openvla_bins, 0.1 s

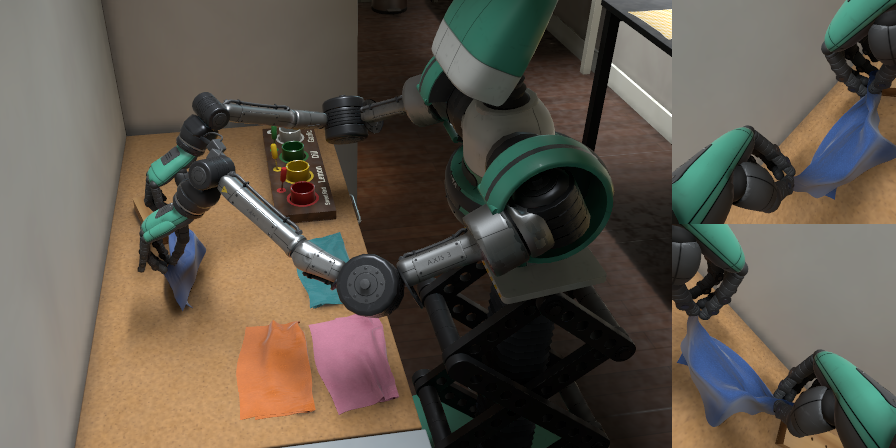R -327 -24 1544, 2 83 56, -92 23 -31, 1, tips 15 42 122, 20 56 126, 4 60 124, -13 54 122, -28 56 109. L -301 65 1405, 3 83 55, 100 3 -10, 0, tips 15 -44 122, 21 -55 126, 4 -59 123, -13 -53 121, -28 -88 110. Base. Camera 1763, -1 -83 -56

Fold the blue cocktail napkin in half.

127 132 130 128 128 128 0 128 128 128 128 128 128 128 128 128 128 128 128 128 128 128 127 132 130 128 128 128 0 128 128 128 128 128 128 128 128 128 128 128 128 128 128 128 128 128 128
